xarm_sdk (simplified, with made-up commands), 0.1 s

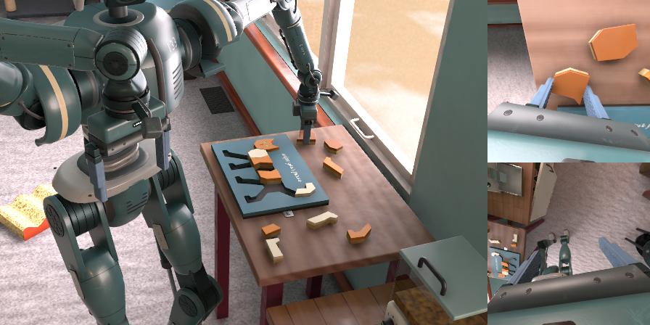R 386 -250 494, 0 0 -100, 0 -100 0, 110. L 40 663 24, 0 1 -100, 72 -70 -1, 56. Base. Camera 1052 -715 1070, -56 61 -56, 72 69 3
right.set_servo_cartesian([385.9, -249.5, 494.4, -180.0, 0.0, 0.0])
right.set_gripper_position(850)
left.set_servo_cartesian([40.1, 663.5, 24.1, -179.7, -0.6, 45.9])
left.set_gripper_position(433)
base.move(0.0, 0.0, 0.0)

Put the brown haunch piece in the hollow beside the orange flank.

right.set_servo_cartesian([385.6, -249.9, 494.5, -180.0, 0.0, 0.0])
left.set_servo_cartesian([39.6, 662.6, 42.1, -179.7, -0.5, 45.9])
left.set_gripper_position(395)
base.move(-0.1, 0.0, 0.0)
